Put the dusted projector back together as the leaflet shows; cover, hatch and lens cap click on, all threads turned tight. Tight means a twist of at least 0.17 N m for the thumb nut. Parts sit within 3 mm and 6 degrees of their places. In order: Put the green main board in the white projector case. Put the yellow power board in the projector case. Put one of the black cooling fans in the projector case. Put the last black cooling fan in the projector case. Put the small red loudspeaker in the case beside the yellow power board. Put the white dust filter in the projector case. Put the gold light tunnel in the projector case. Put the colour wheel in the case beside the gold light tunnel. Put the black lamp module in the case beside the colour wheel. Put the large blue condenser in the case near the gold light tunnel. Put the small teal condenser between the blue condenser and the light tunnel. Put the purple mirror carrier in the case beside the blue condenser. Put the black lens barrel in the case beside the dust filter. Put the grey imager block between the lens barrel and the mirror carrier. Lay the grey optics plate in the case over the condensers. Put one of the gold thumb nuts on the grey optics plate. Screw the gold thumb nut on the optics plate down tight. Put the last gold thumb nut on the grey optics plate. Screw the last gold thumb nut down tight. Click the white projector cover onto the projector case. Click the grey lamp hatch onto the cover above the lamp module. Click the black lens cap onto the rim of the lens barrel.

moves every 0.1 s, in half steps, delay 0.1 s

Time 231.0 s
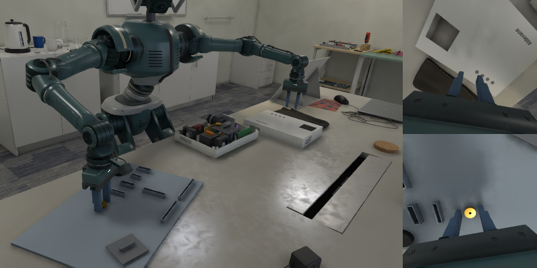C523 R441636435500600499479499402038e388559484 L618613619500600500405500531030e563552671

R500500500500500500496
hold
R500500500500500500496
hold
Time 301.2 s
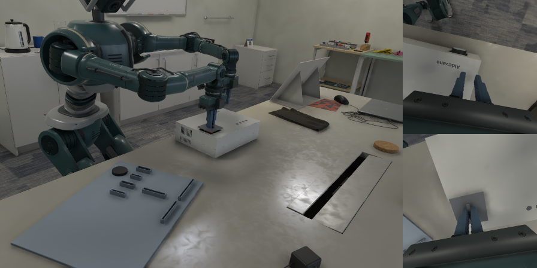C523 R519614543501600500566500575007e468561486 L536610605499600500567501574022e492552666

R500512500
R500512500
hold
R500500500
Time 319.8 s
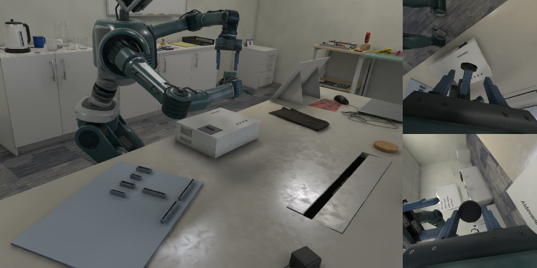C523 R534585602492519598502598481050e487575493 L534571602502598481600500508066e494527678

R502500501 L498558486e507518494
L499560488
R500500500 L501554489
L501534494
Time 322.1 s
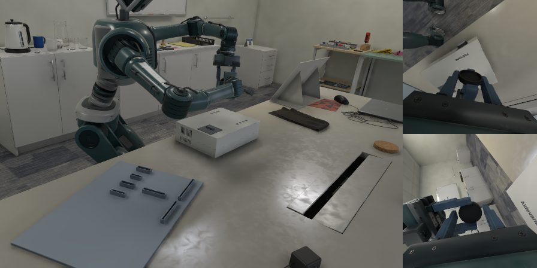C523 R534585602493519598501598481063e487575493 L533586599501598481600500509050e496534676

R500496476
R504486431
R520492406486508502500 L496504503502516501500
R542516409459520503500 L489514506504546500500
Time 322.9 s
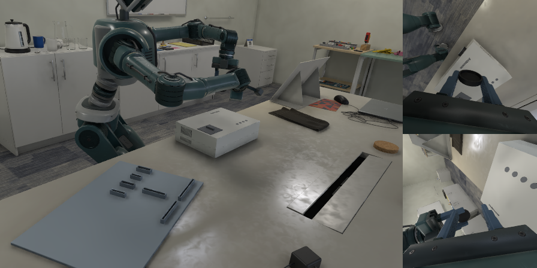C523 R545589579508553584491585447049e482561484 L530590600495599485595500468050e497538675

R556550447435536525461e548450538 L482526509504576495500
R553554458436536528500 L481528511504578495500
R549558472440536534500 L481526511504576495500
R546562482443536537500 L482526509503576495500
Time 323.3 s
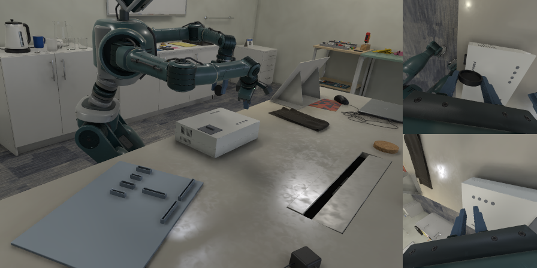C523 R558599567514587548462550422013e492552492 L526596602492599493563500422050e498540674

R538558489449534538500 L485526508503576495500
R529548494460528534500 L485526508501578494500e500508504
R519532498474518523500 L483526508501578494500e499506506
R506516501489508510500 L483526508499576493500e498506508
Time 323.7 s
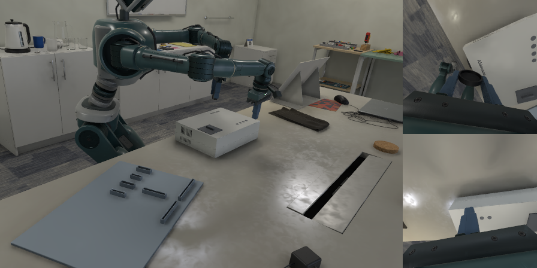C523 R566610563497599512436508424000e506549513 L523602604493600499512500401050e498543675

L483526508498576495500
R500498500500500500500 L483524508498576495500
L486522507498570495500
L489520506497558496500
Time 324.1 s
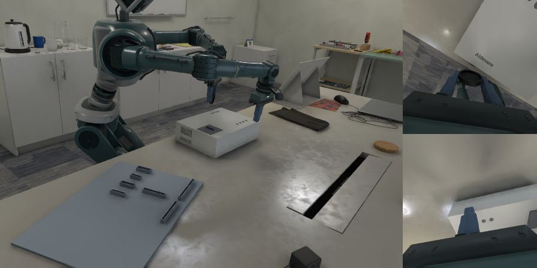C523 R567612563493600507433500426000e508550518 L519607606498600501458500409050e498546677

L492514503498540499500
hold
hold
hold
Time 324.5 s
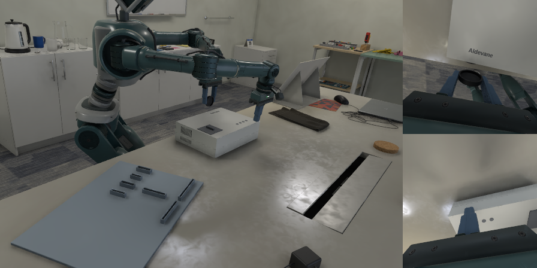C523 R567612563493600507433500426000e508550518 L518610606500600500433500426050e497548679

R497518501 L493518506499500497500
R496536503500498500500 L486540511
R496554503e500512504 L489558510e498522510
R497560501e500526504 L496566505
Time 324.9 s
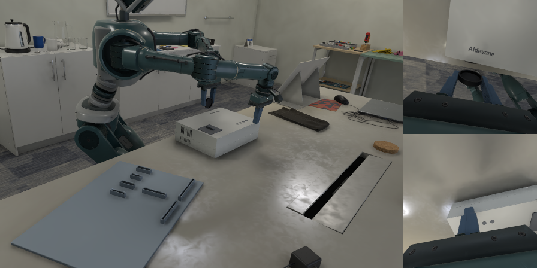C523 R566615563493600507433500426000e508552518 L516614607501600500433500426050e497550681

R497564501e501532507 L500570500
R497564501 L500568500
R497542505 L502540501
R496524505 L500516500
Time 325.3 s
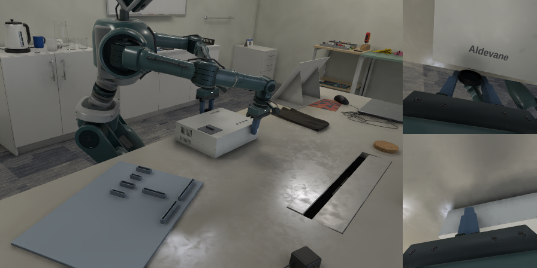C523 R566628564493600507434500425000e508557520 L516628608501600500433500426050e497556680

R496508503
hold
hold
hold
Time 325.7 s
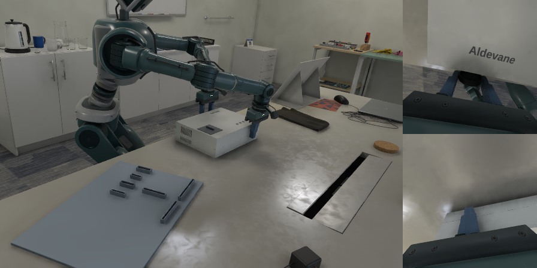C523 R565631564493600507434500425000e508559520 L516630608501600499433500426050e497558680

hold
hold
hold
R500498500
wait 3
L507500494508500511500
L511500490517500519500
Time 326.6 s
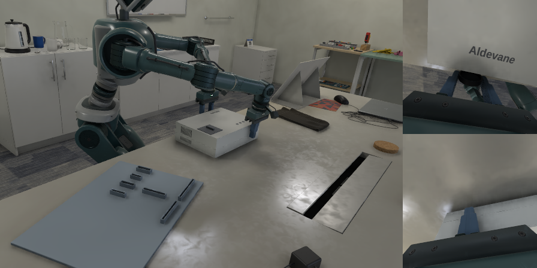C523 R565631564493600507434500425000e508559520 L516630608501600499433500426050e497558680

L511500485515500516500
L507500490
R499500502 L504504495
L504508497
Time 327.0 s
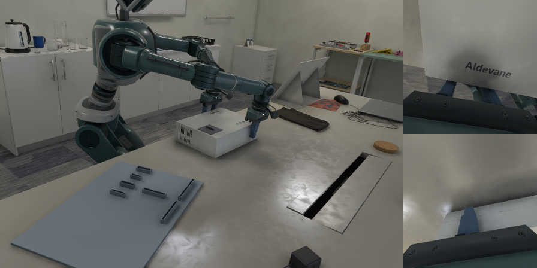C523 R565631564493600507434500425000e508559520 L518630606491599508433500426050e499558671

L504508497495500496500
L504504495491500491500
L507504494488500488500
L508504493488500488500
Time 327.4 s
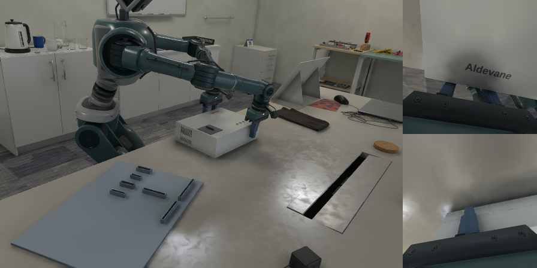C523 R565631564493600507434500425000e508559520 L518630605495600505433500426050e498558673

L504502495493500492500
hold
R500500500500500500500
hold
R499500502 L502502496
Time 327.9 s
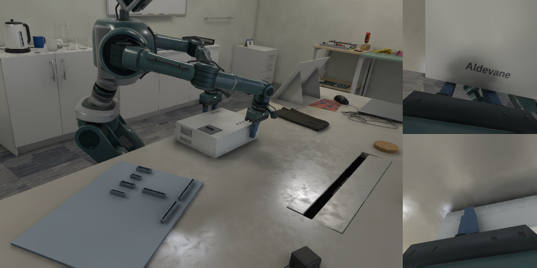C523 R565631564493600507434500425000e508559520 L519631605500600500433500426050e498559675

R496500505 L504504495
R491500509 L506504492
R488500512 L510506489
R485502517 L513508486
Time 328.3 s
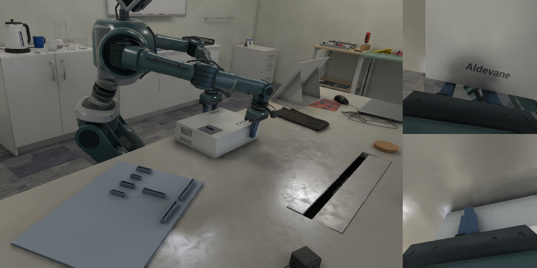C523 R565631564494600506433500426000e508558520 L519631605500600501433500426050e498559675

R482502520 L517510483
R479502526 L518512480
L518512480
hold
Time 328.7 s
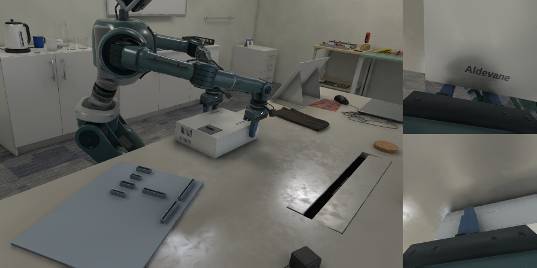C523 R565630564497600504433501426000e507558519 L520631605498600503433501426050e498559673

hold
R492506516 L506506492
R502506505 L498502499e499492513
R504506502 L495500502
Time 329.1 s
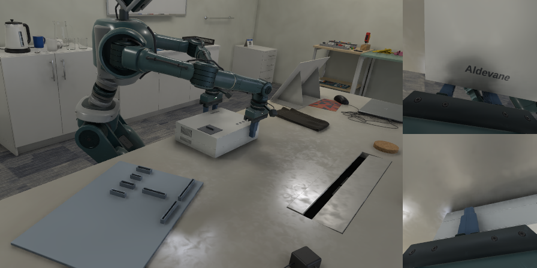C523 R565631564495600505433500426000e508558519 L520631604499600501433501426050e498559674

hold
hold
hold
hold
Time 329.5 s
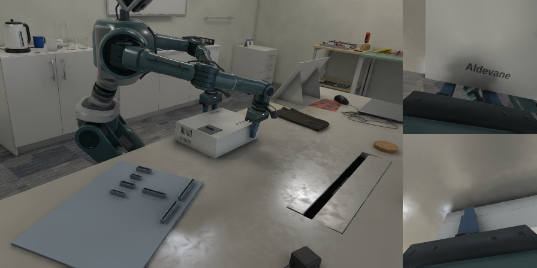C523 R566631564493600507434500425000e508559520 L520631605501600500433500426050e498558675

hold
hold
L495500502
hold
hold
L500500500500500500500
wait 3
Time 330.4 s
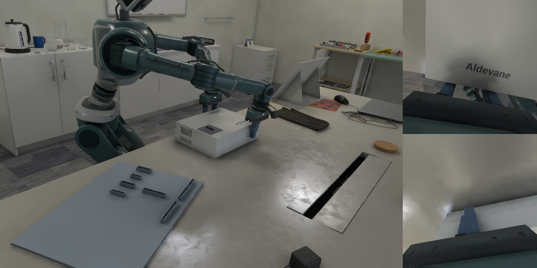C523 R565631564493600507434500425000e508559520 L520631605501600500433500426050e498558675

R504500497 L500500500500500500515
R504492495 L500492500
R504452495 L497452501
R503412499 L495412502
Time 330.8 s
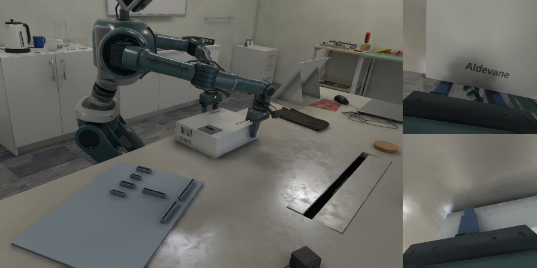C523 R566630564493600507434500425000e508559520 L519629605501600500433500426065e498558675

R502400501 L494404504
R496414498500500500540 L491424509
R484416486496500498540 L484440539501500503500e488464539
R467406476494500495540 L472442569e477462569
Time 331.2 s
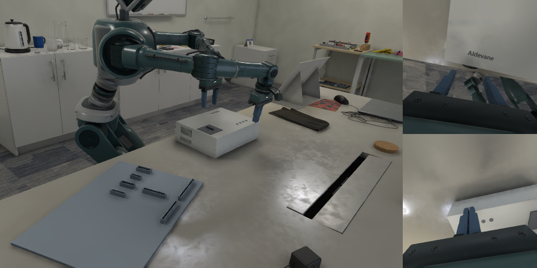C523 R566610563494600507433501425006e507550518 L518612606501600500433500426065e498549678

R458400472493500492540 L465440585e466466588
R458404472494500493540 L465442585e459466582
R465418475495500496532 L466442586
R474436481495500496500 L465442585
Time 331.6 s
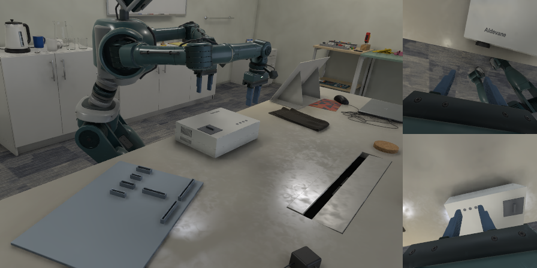C523 R558590557499600502433501425042e502540508 L511599624501600500433500426065e491542694

R486462491 L464440587
R495488497 L465444585
L472452573
L478464556
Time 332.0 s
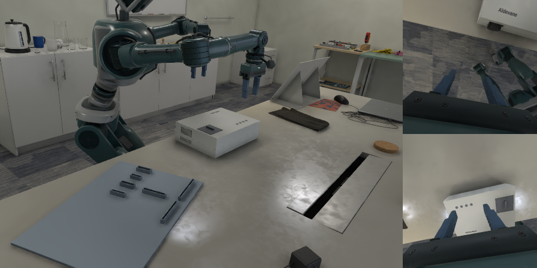C523 R555584555501600500433501425060e499536504 L503587641501600500433500426065e479537711

L487480532
hold
L499500502
L500500500
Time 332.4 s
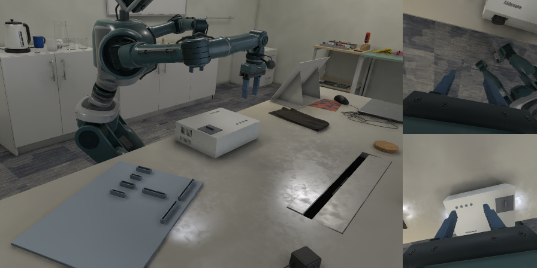C523 R555584555501600500433501425060e499536504 L501584647500600500433500426065e472536716

hold
hold
hold
hold
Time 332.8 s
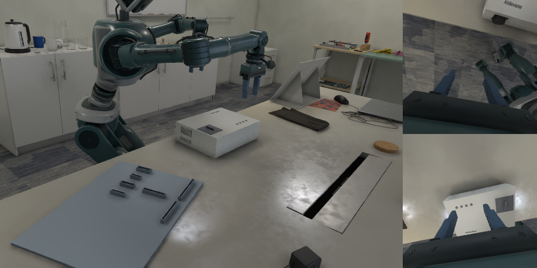C523 R555584555501600500433501425060e499536504 L501584647500600500433500426065e472536716

hold
hold
hold
hold
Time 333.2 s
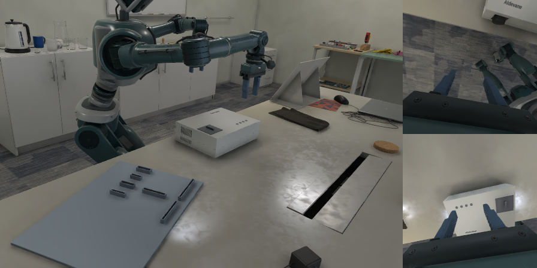C523 R555584555501600500433501425060e499536504 L501584647500600500433500426065e472536716

done
